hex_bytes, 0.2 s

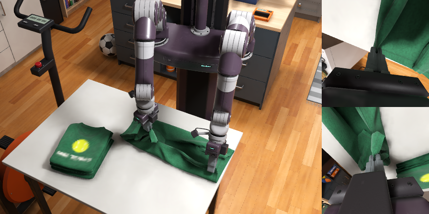R -70 1053 983, 1 99 14, -65 11 -75, 4. L 182 1128 827, -12 91 -39, 44 40 81, 3. Base. Camera 1984, -1 69 72, 100 1 0

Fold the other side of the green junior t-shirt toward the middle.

7D476389A7F880D8D1EED7FE85281582B8027FCFFF800800800
